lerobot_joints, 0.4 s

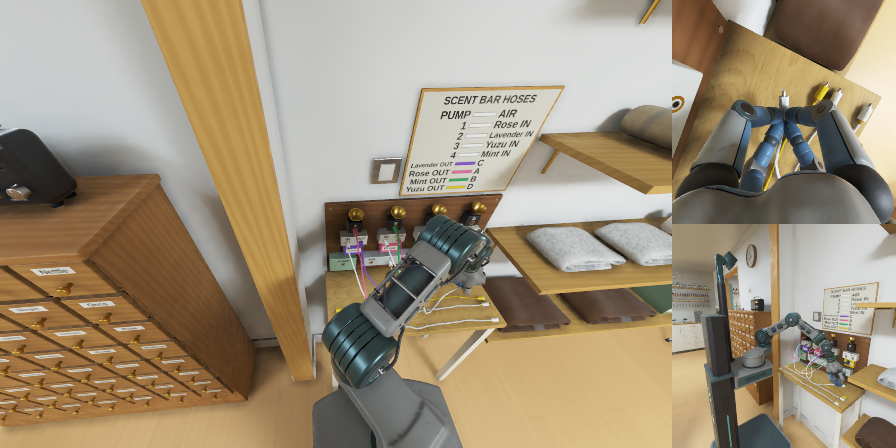R joints -32 91 53 81 3 26 141, 477 -394 55, 14 -33 -93, -92 31 -25, 5, tips 0 -15 156, 15 0 156, 0 10 157, -11 0 158. Torso joints 550. Base. Camera 24 154 810, 75 -8 -66, -11 -99 0
{"j1.pos": -32.2, "j2.pos": 90.6, "j3.pos": 53.0, "j4.pos": 80.6, "j5.pos": 3.3, "j6.pos": 25.5, "j7.pos": 140.5, "grip.pos": 3, "thumb_x.pos": 0.0, "thumb_y.pos": -14.5, "thumb_z.pos": 155.8, "index_x.pos": 15.1, "index_y.pos": 0.0, "index_z.pos": 156.1, "middle_x.pos": 0.0, "middle_y.pos": 9.8, "middle_z.pos": 157.2, "ring_x.pos": -10.7, "ring_y.pos": 0.0, "ring_z.pos": 157.6, "t1.pos": 550.3, "forward.pos": 0.0, "left.pos": 0.0, "turn_left.pos": 0.0}

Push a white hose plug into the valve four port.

{"j1.pos": -35.5, "j2.pos": 98.4, "j3.pos": 47.5, "j4.pos": 86.6, "j5.pos": -3.9, "j6.pos": 21.4, "j7.pos": 127.8, "grip.pos": 0, "thumb_x.pos": 0.0, "thumb_y.pos": 12.4, "thumb_z.pos": 136.9, "index_x.pos": -25.0, "index_y.pos": 0.0, "index_z.pos": 123.0, "middle_x.pos": 0.0, "middle_y.pos": -32.5, "middle_z.pos": 119.5, "ring_x.pos": 31.7, "ring_y.pos": 0.0, "ring_z.pos": 119.8, "t1.pos": 550.3, "forward.pos": -0.1, "left.pos": 0.0, "turn_left.pos": 0.0}
